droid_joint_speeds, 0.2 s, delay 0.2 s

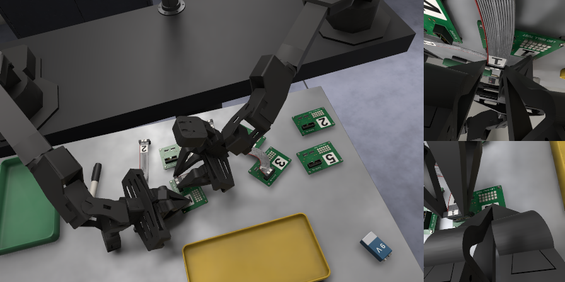R joints 25 39 82 55 60 75, 476 -113 17, -15 72 -68, 98 19 -2, 0. L joints 49 51 57 53 40 -71, 434 -110 41, 3 -80 -60, 100 4 -1, 24. Camera 762 -80 630, -55 8 -83, 27 96 -9

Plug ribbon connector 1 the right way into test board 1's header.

[0.00, 0.00, 0.00, 0.00, 0.00, 0.00, 1.00, 0.00, 0.00, 0.00, 0.00, 0.00, 0.00, 0.79]
